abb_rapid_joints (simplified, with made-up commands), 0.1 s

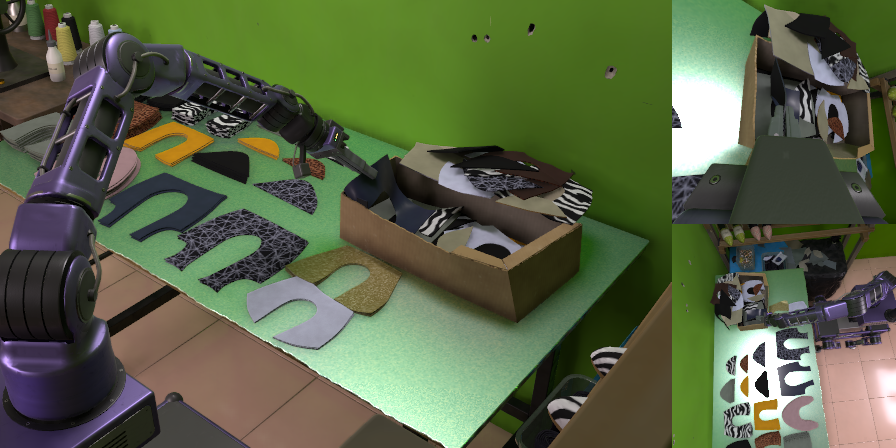R joints -37 60 -38 76 -17 22 32, 756 58 142, 62 -40 -67, -6 -88 47, 2. Torso joints 57. Camera -369 -787 943, 65 53 -55, 64 -77 0
MoveAbsJ [-36.6,60.1,-37.7,75.6,-17.4,21.8,32.0], v10, fine, tool0;
g_MoveTo 2.1;
Set_torso [57.1];

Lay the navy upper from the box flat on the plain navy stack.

MoveAbsJ [-38.2,55.3,-38.3,79.3,-18.1,22.7,30.7], v200, fine, tool0;
g_MoveTo 0.1;
